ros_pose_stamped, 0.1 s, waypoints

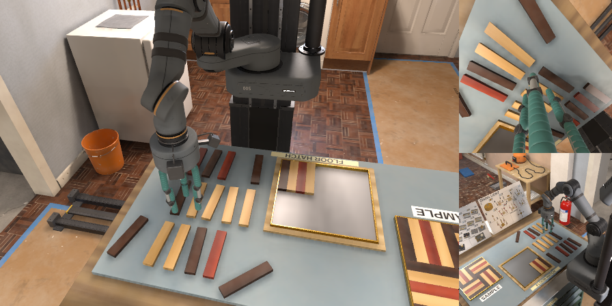R 554 -116 67, -1 1 -100, -21 -98 0, 50. Base. Camera 1062 117 667, -75 -17 -64, -19 98 -4
pose: {position: {x: 0.5542, y: -0.1161, z: 0.0671}, orientation: {x: -0.994, y: 0.105, z: 0.007, w: 0.003}}
gripper: {position: 0.0497}
base: {forward: 0.0000, left: 0.0000, turn_left: 0.000}

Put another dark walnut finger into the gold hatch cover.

pose: {position: {x: 0.5865, y: -0.1653, z: 0.0682}, orientation: {x: -0.996, y: 0.088, z: 0.003, w: -0.002}}
base: {forward: -0.0001, left: -0.0003, turn_left: 0.001}
